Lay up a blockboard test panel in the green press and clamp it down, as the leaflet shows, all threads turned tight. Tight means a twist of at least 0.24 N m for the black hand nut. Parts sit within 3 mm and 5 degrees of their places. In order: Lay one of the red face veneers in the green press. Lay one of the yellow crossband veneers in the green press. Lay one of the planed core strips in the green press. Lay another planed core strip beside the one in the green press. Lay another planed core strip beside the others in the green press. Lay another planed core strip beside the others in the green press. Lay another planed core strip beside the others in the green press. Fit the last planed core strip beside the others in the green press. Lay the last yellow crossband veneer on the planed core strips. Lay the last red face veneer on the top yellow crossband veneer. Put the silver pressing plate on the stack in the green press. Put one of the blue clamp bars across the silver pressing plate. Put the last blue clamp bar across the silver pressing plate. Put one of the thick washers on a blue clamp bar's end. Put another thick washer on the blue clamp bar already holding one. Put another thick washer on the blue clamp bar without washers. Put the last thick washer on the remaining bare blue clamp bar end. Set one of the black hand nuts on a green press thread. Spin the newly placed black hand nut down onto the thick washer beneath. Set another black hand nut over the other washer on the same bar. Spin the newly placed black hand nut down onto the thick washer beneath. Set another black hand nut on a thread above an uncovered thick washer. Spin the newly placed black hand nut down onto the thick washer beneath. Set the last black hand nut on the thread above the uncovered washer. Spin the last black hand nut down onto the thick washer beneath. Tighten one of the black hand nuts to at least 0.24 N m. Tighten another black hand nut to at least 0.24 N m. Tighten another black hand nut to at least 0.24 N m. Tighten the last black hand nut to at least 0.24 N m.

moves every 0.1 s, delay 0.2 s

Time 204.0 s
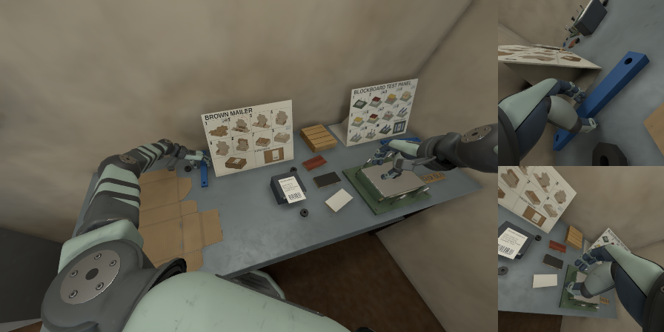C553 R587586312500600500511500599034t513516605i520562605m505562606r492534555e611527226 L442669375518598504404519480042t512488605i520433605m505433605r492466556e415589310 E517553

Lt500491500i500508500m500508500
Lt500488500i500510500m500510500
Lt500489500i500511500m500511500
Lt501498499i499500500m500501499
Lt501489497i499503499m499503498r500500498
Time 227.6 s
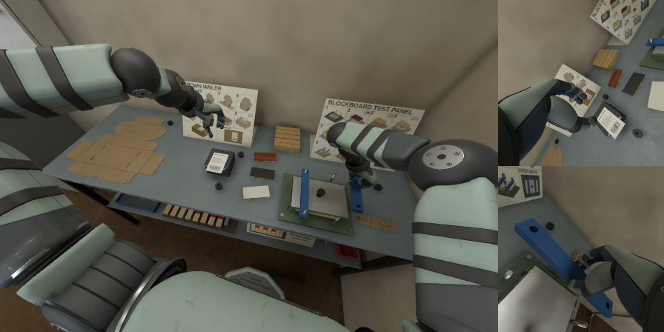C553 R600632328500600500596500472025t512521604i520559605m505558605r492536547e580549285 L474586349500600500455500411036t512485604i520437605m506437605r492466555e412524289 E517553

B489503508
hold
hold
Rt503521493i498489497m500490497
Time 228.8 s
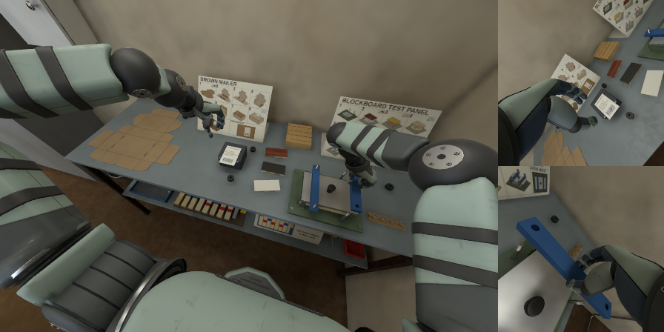C553 R599632328500600500596500472025t513521604i519559605m505559606r492536547e576549283 L474586348500600500455500411036t512485604i520437605m506437605r492466555e409524284 E517553

R501513500500499500500e491507505
R501510500e493506504
R501506499e495504503
R501502499e495502502
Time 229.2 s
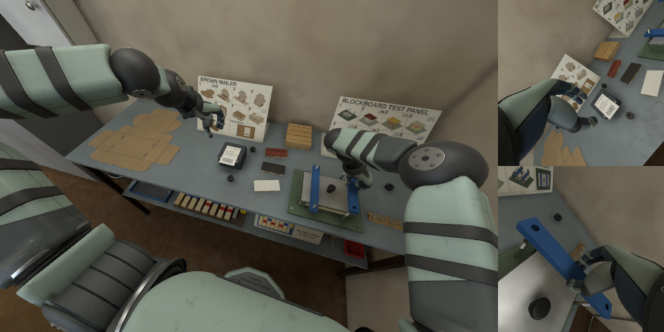C553 R600638328500600500596500472025t513521604i519559605m505558606r492536547e574551284 L474586348500600500455500411036t512485604i520437605m506437605r492466555e409524284 E517553

R501501499
hold
hold
Rt501520493
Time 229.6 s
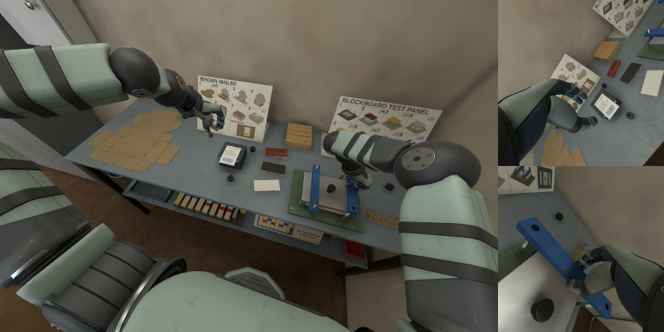C553 R600639329500600500596500473025t513521604i519559605m505558606r492536547e573552285 L474586348500600500455500411036t512485604i520437605m506437605r492466555e409524284 E517553

hold
hold
hold
hold
hold
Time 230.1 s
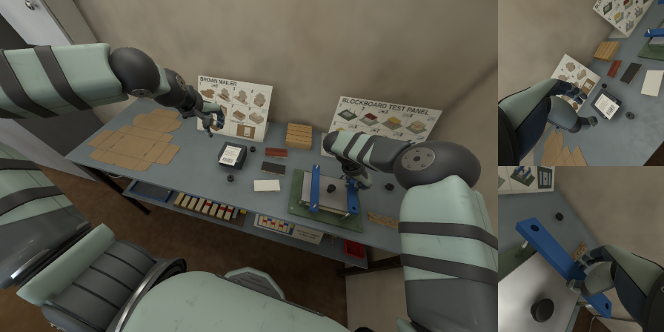C553 R600639329500600500596500473025t513521604i519559605m505559606r492536547e573552285 L474586348500600500455500411036t512485604i520437605m506437605r492466555e409524284 E517553

R500503497501499500500
R500508496502497499500e500501501
R500509497e497501501
R500506498501499500500e497503502
R500505498e497504502
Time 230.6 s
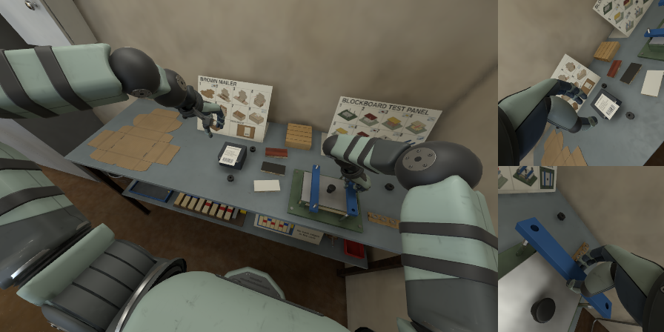C553 R600642328501600501597500475025t513521604i519559605m505559606r492536547e573552285 L474586348500600500455500411036t512485604i520437605m506437605r492466555e409524284 E517553

R500505498
R500504498
hold
hold
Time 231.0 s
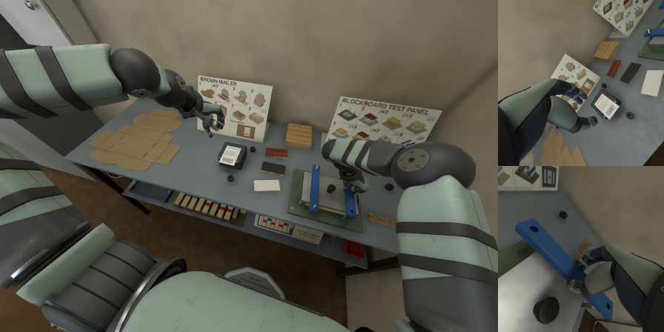C553 R600645328500600502597500475025t513521604i519559605m505559606r492536547e573553285 L474586348500600500455500411036t512485604i520437605m506437605r492466555e409524284 E517553

R500499498
hold
hold
R500505499
R500512499
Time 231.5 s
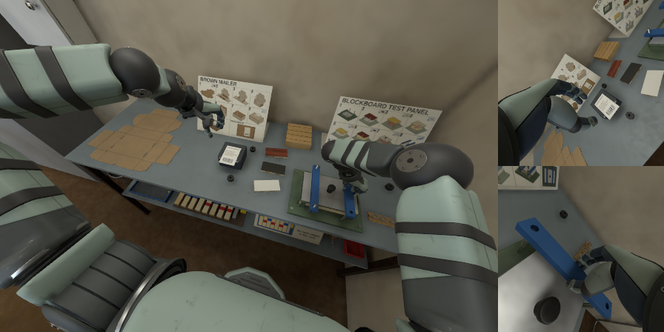C553 R600646328500600502597500475025t513521604i519559605m505559606r492536547e573553285 L474586348500600500455500411036t512485604i520437605m506437605r492466555e409524284 E517553

R501515499
R501515499t501515496i500492498m500492497
R500508498t500505499i500497499m500497499
R500501498t500499500i500501500m500501500
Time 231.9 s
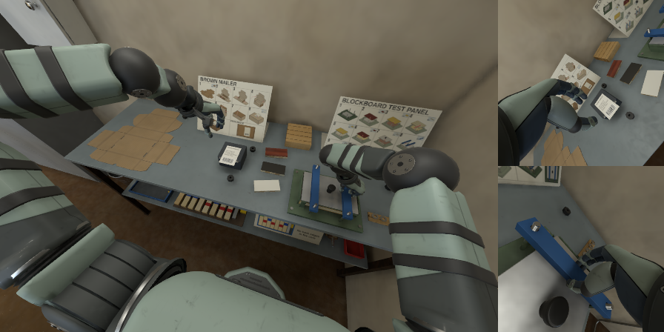C553 R600651328500600502597500475025t513521604i519559605m505559606r492536547e572557286 L474586348500600500455500411036t512485604i520437605m506437605r492466555e409524284 E517553

R500499498
Ri500501500m500501500
Rt500500499i500501500m500501500
Rt500498500i499503500m500503500
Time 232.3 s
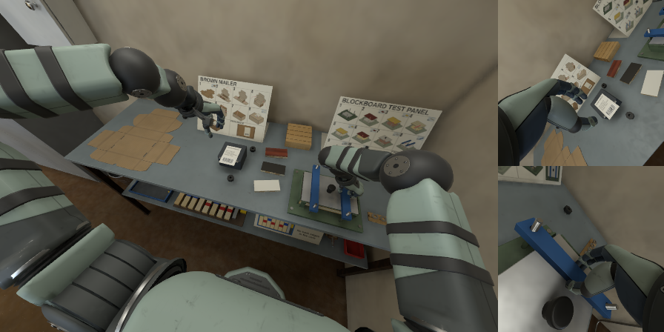C553 R600653328501600502597500475028t513519604i520560605m505560606r492536547e572559287 L474586348500600500455500411036t512485604i520437605m506437605r492466555e409524284 E517553

Rt500496500i499504500m500504500
Rt500497500i500502500m500503500
Rr500499503
Rt500499500r500499504
Rm500499500r500499504
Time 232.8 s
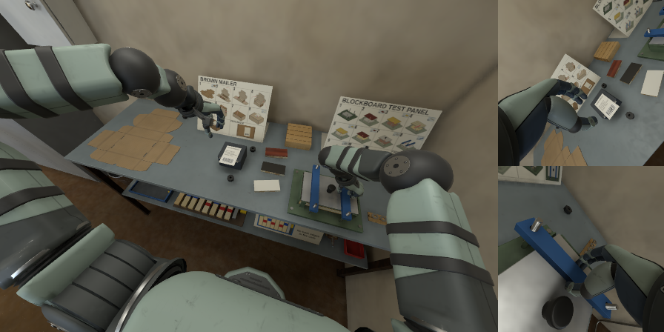C553 R600653328500600502597500475035t513516604i519564605m506564606r492536547e572559287 L474586348500600500455500411036t512485604i520437605m506437605r492466555e409524284 E517553

Rr500499505
Rr500499504
hold
R500497498r500500502
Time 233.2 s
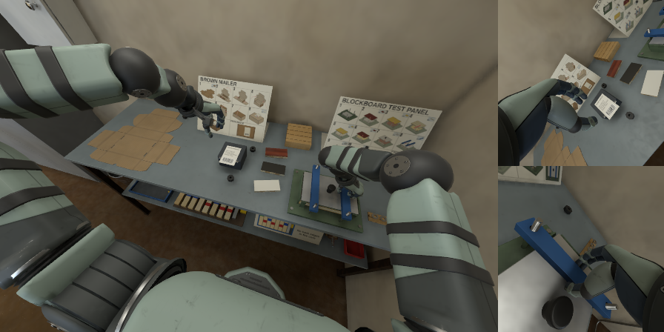C553 R600653328500600502597500475036t512515604i519564605m506563606r492534553e572559287 L474586348500600500455500411036t512485604i520437605m506437605r492466555e409524284 E517553

R500485498
R501472498
R501467498
R500468498
